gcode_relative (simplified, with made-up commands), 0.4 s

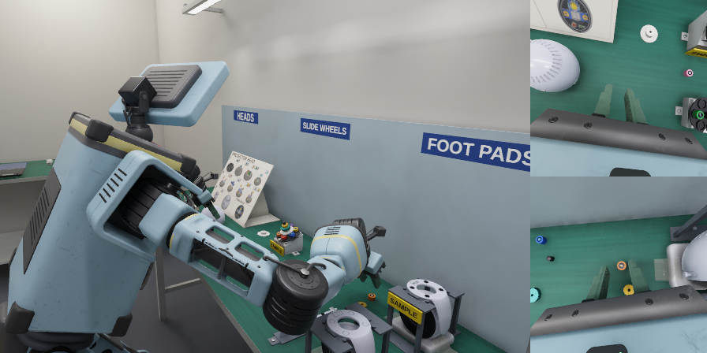R 608 -394 65, 54 4 -84, 9 -100 1, 34. L 452 247 94, 49 -8 -87, -16 -99 0, 23. Base. Camera -130 -927 578, 56 79 -24, 82 -57 1

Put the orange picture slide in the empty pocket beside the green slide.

T1 G91 G1 X9.3 Y-2.3 Z-30.7
